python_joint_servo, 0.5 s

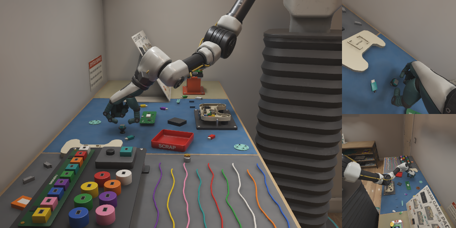R joints 31 20 49 -18 -67 71, 518 -517 25, 0 1 -100, 27 -96 -1, 18, tips 17 24 107, 17 70 108, 7 43 74, -10 40 66, -22 39 59. Torso joints 438. Base. Camera 1354 -30 372, -89 -35 -31, -36 93 0
arm.servo_j([0.540, 0.345, 0.860, -0.313, -1.169, 1.244])
arm.gripper.move(0.018)
arm.move_thumb(0.017, 0.024, 0.107)
arm.move_index(0.017, 0.070, 0.108)
arm.move_middle(0.007, 0.043, 0.074)
arm.move_ring(-0.010, 0.040, 0.066)
arm.move_little(-0.022, 0.039, 0.059)
torso.move(0.438)
base.move(0.000, 0.000, 0.000)

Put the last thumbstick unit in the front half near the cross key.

arm.servo_j([0.581, 0.330, 0.759, -0.351, -1.107, 1.271])
arm.gripper.move(0.019)
arm.move_thumb(0.017, 0.023, 0.107)
arm.move_index(0.017, 0.071, 0.108)
arm.move_middle(0.007, 0.044, 0.074)
arm.move_little(-0.021, 0.039, 0.059)
